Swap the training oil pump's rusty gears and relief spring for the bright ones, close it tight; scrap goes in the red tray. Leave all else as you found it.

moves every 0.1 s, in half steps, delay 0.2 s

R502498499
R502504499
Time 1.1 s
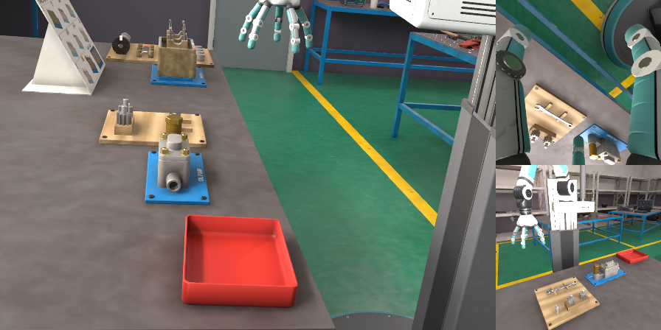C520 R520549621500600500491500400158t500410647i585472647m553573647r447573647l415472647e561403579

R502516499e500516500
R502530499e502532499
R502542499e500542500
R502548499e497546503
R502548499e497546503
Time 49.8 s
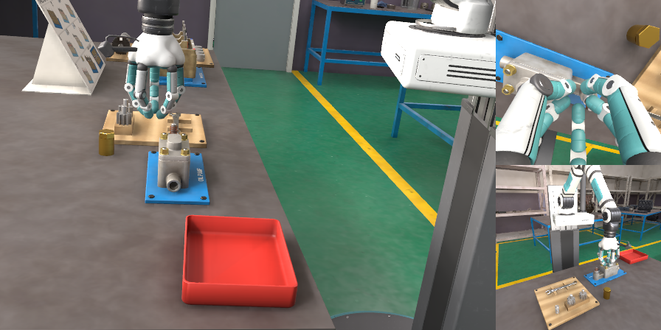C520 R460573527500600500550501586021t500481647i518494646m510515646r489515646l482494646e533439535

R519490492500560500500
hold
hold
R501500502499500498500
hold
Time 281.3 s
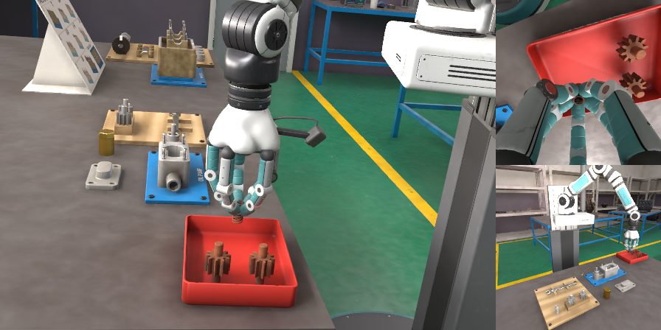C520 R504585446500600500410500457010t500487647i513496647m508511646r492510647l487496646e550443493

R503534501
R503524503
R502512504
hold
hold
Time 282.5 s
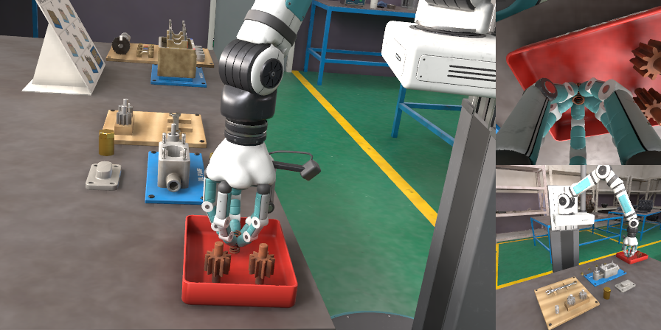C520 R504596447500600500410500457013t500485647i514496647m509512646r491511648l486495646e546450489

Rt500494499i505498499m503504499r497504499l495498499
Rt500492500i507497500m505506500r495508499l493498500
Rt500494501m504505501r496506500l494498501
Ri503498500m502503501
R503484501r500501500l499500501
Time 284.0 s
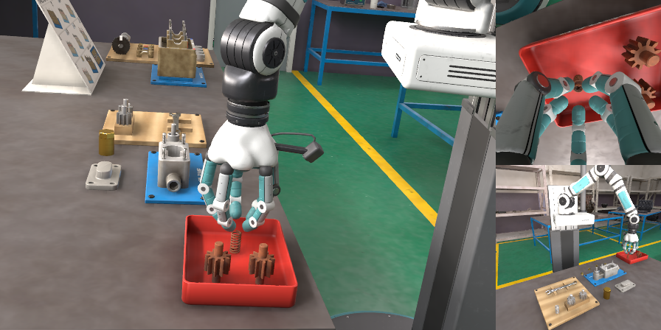C520 R504588447500600500410500457028t500478647i520493646m513518646r487518646l479493647e549445491

R452460593t500502499i496502498m497497498r503497498l504501498
R445480607t500499500i499500500m499499500r500500501l500500501
R444492612t500499500
R444496612t500499501
R444496612i501500501
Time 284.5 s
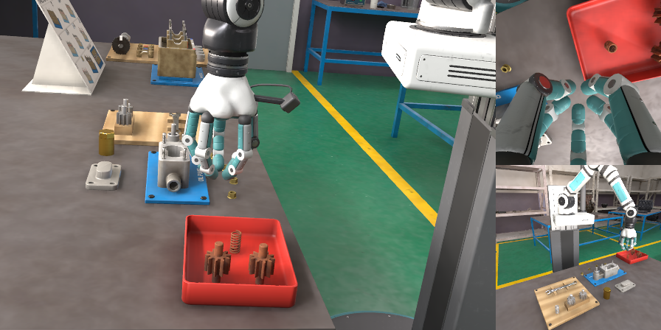C520 R493576466500600500410500457021t500481646i517495645m511515645r490515645l483494645e548436504

R444494612
R443494610
R443496610
R444496612
R444494612
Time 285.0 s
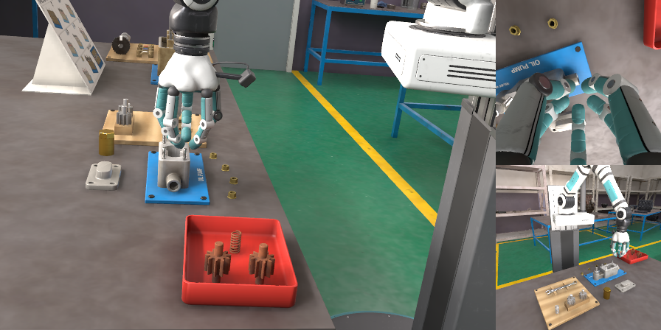C520 R477575496500600500410500456024t500480647i519494647m511516646r488516647l481494647e540436519

R443494610
R443494610
R444496612
R444496612
R444494612
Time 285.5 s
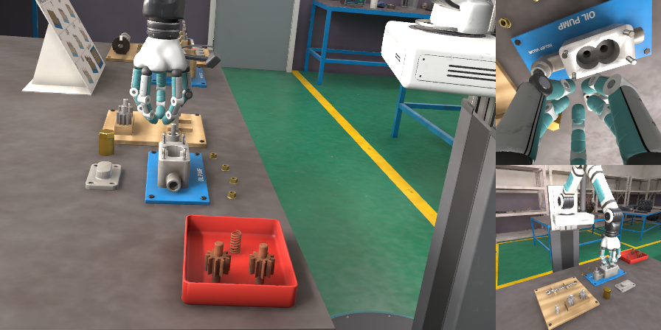C520 R461575526500600500410500456024t500480647i519494647m511516646r488516647l481494647e533440534

R443494610
R443494610
R443496610
R450496600
R460496581
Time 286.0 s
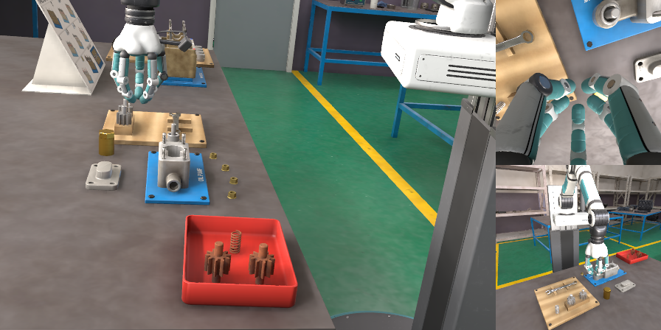C520 R445574556500600500410500456024t500480647i519494647m511516646r488516647l481494647e526449548

R474496554
R490498523
hold
R502498499
hold
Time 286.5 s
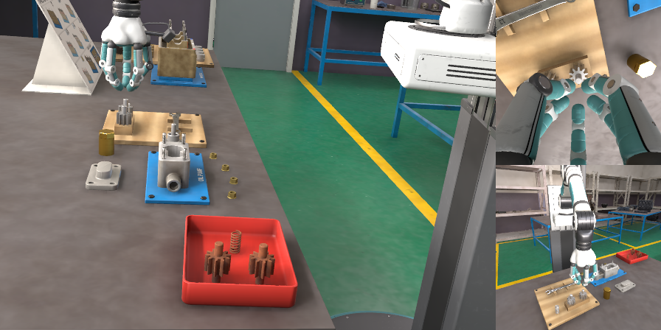C520 R436573575500600500410500456024t500480647i519494647m511516646r488516647l481494647e522458557

R500510500
R498534501
R499548503
R501546502
R503538501
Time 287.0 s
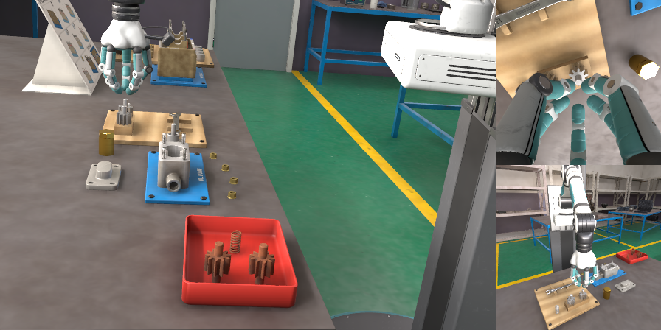C520 R436577575500600500410500457024t500480647i519494647m511516646r488516647l481494647e521460557

R503530501
R501518502
hold
hold
hold
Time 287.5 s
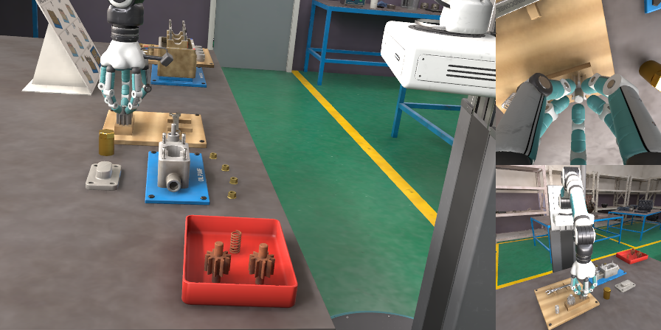C520 R435587575500600500410500457024t500480647i519494647m511516646r488516647l481494647e518467558

hold
R502498499t500502500i498501500m499499500r501498500l503501500
Rt500505500i495502500m498496500r503495500l506502500
Rt500505500
Rt500505500i495502500m497496500r504495500l506502499
Rt500505500i494502499m497496500r504495499l506502499
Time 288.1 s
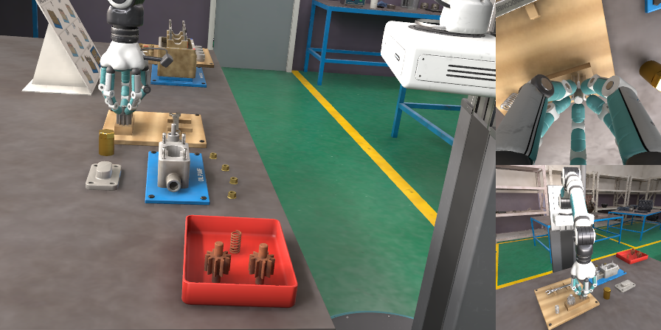C520 R435587575500600500410500457019t500483647i517495647m511515647r489514647l484495647e518467558

Rt500505500i494502500m497496500r504495500l506502500
Rt500501500i496501500m497496500r504495500l505502500
Ri499500499r501499499l500500499
Rt500508496i490503494m494493495r506492494l510503494
Rt500514492i481506488m490486489r511485488l518506488
